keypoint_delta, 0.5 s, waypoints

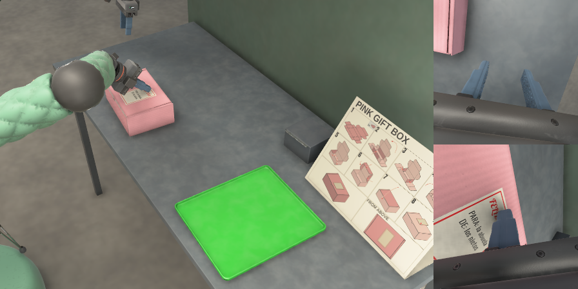R -257 977 1411, 63 70 33, 62 -71 32, 0. L -356 876 1666, -16 98 -8, -47 0 89, 50. Base. Camera 1077, 0 66 75, 100 1 0

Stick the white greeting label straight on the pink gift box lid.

R503491501499501501499501501 L500500500 B500500500
